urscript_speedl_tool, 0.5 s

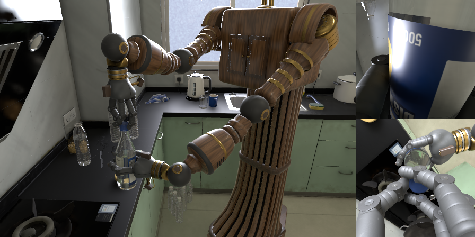R -179 319 723, 0 100 -1, 81 -1 -58, 24, tips 0 -17 145, 23 -13 139, 0 25 148, -23 -13 139. L -216 469 738, -93 0 38, -38 -1 -93, 12, tips 0 31 143, 23 2 145, 0 1 145, -23 0 146. Camera 714, 0 39 92, 100 1 0

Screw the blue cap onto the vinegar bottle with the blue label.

speedl(in_tool([-0.001, 0.006, 0.000, -0.01, 0.00, 0.28]), a=5) # right
rq_move(236) # right
set_thumb([0.000, 0.000, 0.000]) # right
set_index([0.000, 0.000, 0.000]) # right
set_middle([0.000, 0.000, 0.000]) # right
set_ring([0.000, 0.000, 0.000]) # right
speedl(in_tool([0.002, -0.001, -0.003, 0.00, 0.00, 0.01]), a=5) # left
rq_move(255) # left
set_thumb([0.000, 0.000, 0.000]) # left
set_index([0.000, 0.000, 0.000]) # left
set_middle([0.000, 0.000, 0.000]) # left
set_ring([0.000, 0.000, 0.000]) # left
